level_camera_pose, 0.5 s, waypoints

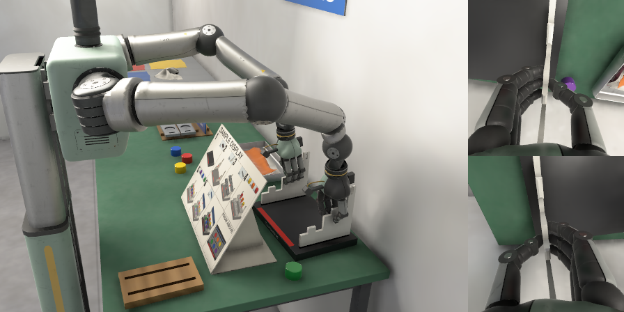R 292 691 1067, 9 99 13, -38 -8 92, 2, tips 0 -11 144, 23 8 147, 0 9 147, -23 9 147. L 194 689 1298, 15 99 1, -37 5 93, 2, tips 0 10 145, 23 -10 146, 0 -10 146, -23 -10 146. Base. Camera 1617, 0 43 90, 100 -1 0
R573673517509599513462492592002t500500500i500500500m500500500r500500500 L549672575515599501463505593002t500500500i500500500m500500500r500500500 B500500500

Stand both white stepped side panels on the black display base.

R573674517509599514461491592000t500521489i500487494m500487494r500489495 L549674575515599500463505593000t500482491i500513494m500513494r500512495
